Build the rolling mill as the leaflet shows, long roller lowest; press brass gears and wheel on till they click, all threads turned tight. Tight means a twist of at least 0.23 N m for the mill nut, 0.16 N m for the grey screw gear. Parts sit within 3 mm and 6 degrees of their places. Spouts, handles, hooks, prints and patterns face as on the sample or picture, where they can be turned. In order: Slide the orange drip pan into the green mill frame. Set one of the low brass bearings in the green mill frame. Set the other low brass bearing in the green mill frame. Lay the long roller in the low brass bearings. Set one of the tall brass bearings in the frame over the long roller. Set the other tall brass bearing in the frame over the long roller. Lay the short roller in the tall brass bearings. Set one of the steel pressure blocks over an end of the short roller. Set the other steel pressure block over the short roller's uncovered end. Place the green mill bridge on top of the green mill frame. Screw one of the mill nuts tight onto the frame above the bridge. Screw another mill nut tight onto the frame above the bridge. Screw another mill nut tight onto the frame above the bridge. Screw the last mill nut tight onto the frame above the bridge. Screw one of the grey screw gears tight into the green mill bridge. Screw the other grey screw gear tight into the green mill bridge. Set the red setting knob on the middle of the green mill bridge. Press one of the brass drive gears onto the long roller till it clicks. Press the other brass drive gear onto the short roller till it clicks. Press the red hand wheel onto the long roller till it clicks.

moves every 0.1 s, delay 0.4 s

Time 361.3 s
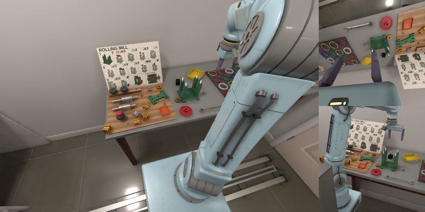C550 R567580369500600500403500477072e542516293

hold
R500501500
R500504500e500504500
R500509500e500510500
R500513500e500514500
R500517500e500517500
R500521500e500519500
R500525500e500520501
R500523500e500520500
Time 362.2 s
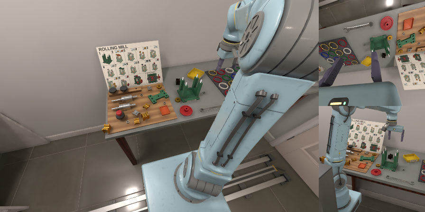C550 R567581369500600500403500477072e542516293

R500521500e500520500
R500520500e500520500
R500520500e500520500
R500519500e500520500
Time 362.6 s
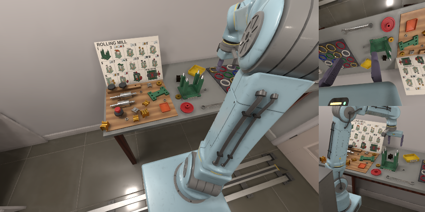C550 R567582369500600500403500477072e542516293

R500519500e500520500
R500519500e500520500
R500520500e500520500
R500520500e500520500
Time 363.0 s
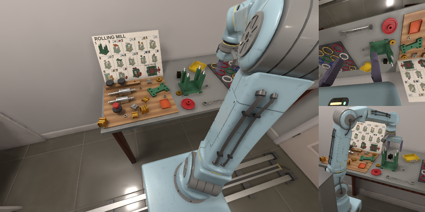C550 R567582369500600500403500477072e542516293

R500519500e500520500
R500520500e500520500
R500520500e500520500
R500521500e500520500
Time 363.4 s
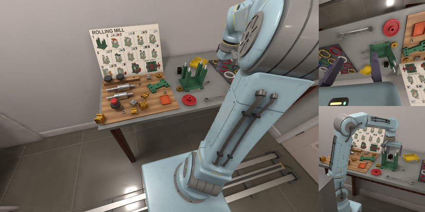C550 R567582369500600500403500477072e542516293

R500520500e500520500
R500519500e500520500
R500519500e500520500
R500519500e500520500
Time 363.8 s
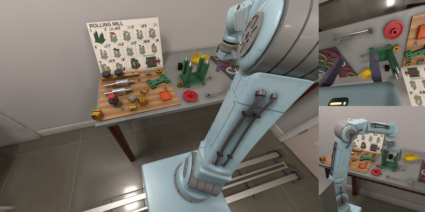C550 R567582369500600500403500477072e542516293

R500520500e500520500
R500520500e500520500
R500520500e500520500
R500519500e500520500
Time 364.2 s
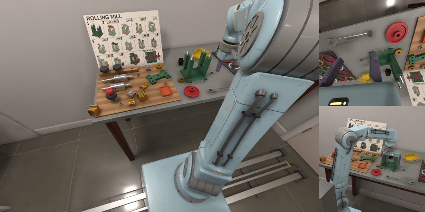C550 R567582369500600500403500477072e542516293

R500520500e500520500
R500521500e500520500
R500519500e500519500
R500515500e500519499
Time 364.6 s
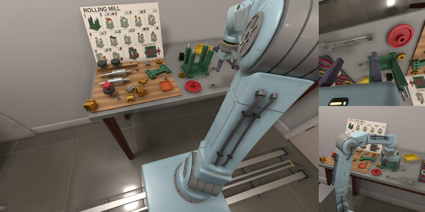C550 R567582369500600500403500477072e542516293

R500510500e500517499
R500506500e500510499
hold
hold
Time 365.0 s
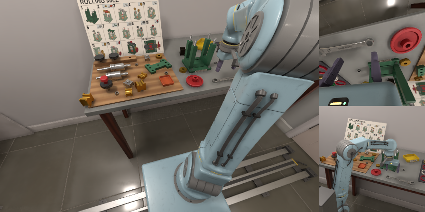C550 R567582369500600500403500477072e542516293

R498495499500499500500
R494490499500497500460
R487485497500490500460
R479484496500482500460
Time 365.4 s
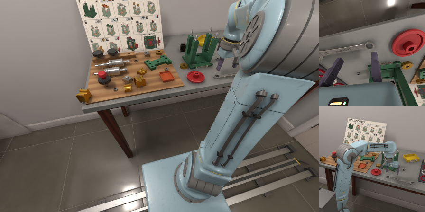C550 R567580369500600500403500477072e542516293

R468483494500473500460
R460485492500466500500
R453490491500460500500
R448495490500455500500
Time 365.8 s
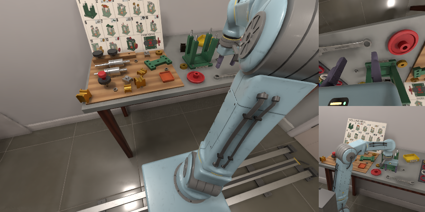C550 R565576369500600500405500470058e541516291

R446502489500454500500
R446508489500454500500
R452513491499458500500
R457516492499462500500
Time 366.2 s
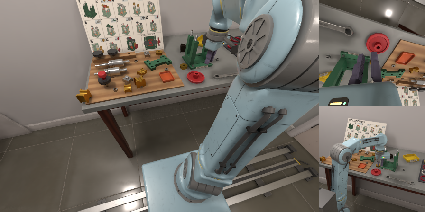C550 R547570366500600500431500427018e537514285

R466517493500471501500
R473517494500478501500
R483514497500488500500
R490511499500495500500
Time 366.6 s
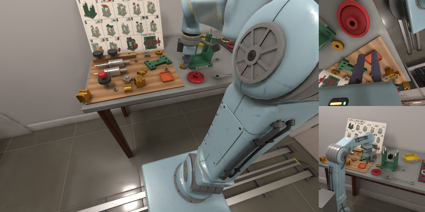C550 R524573361501600499494499400018e534514281

R496506499
hold
R500500500
hold
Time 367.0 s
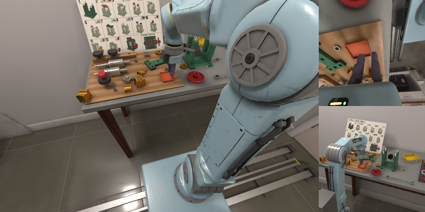C550 R512580359501600499528499404018e533514282

R500501500
R500505502
R500510503500501500500
R500514503
R500515501
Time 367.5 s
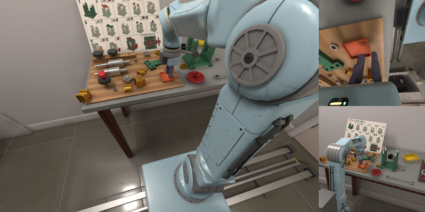C550 R511581359500600499529499404018e533514282

R500513501
R499509502501500500483
R499505502
hold
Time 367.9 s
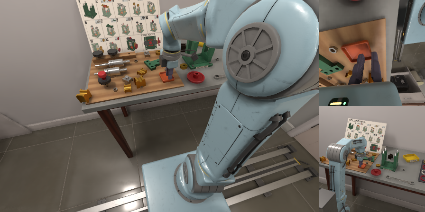C550 R511585360500600499528499404018e533514284

hold
R500499500
R500495500
R502489500
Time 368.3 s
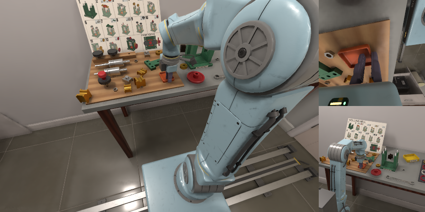C550 R511589361500600500528500404011e533515285

R509483501
R519480503
R535481506500501500500
R548485509
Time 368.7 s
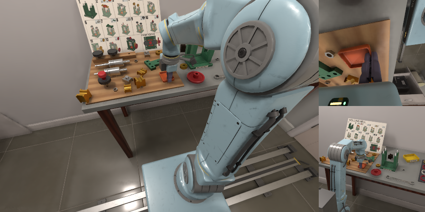C550 R511588361500600500528500404002e533514285

R556491511500502500500
R558496514500502500500
R558500517500502500500
R555503521
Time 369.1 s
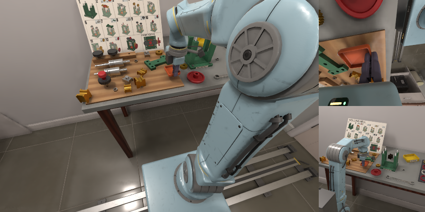C550 R519581362500600500528500404002e534514283

R542504524500501500500
R529504528
R513503533500501499500
R500502534
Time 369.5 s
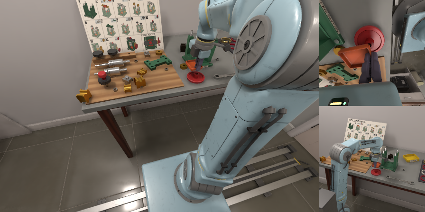C550 R545578368499600500525500403002e537515287

R494500528
R496499518501501500500
R498500509
hold
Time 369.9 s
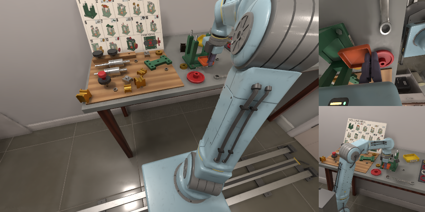C550 R558580380500600500523500403002e542518300

hold
hold
R499503502499499500500
R498507504
